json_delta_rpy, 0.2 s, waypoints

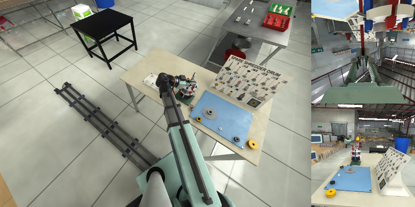R 449 485 242, 89 -35 -30, 37 93 2, 7. Base. Camera -10 226 783, 26 42 -87, 85 -53 0

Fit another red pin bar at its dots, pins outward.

{"arm": {"position": {"x": 0.0, "y": 0.0, "z": -15.0}, "rotation": {"roll": 0.1, "pitch": 0.1, "yaw": 0.0}, "grip": 0.00}}
